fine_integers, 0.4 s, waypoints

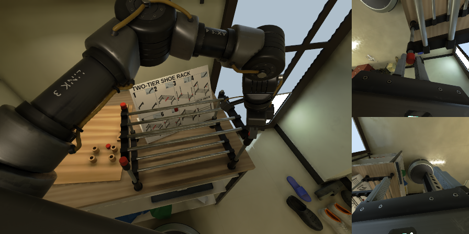R 382 -420 394, 0 0 -100, -84 -54 0, 110. L 478 -168 278, -3 -27 -96, 100 -9 0, 21. Head 13 49. Camera 126 17 706, 64 14 -76, 22 -98 0
38238,-41972,39429,-27546,15085,-16,11000,47793,-16832,27844,21736,19788,-3067,2150,2214,8613

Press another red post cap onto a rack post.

38247,-41975,39426,-27569,15040,-14,11000,47742,-16848,26912,21730,19785,-3060,0,2208,8613
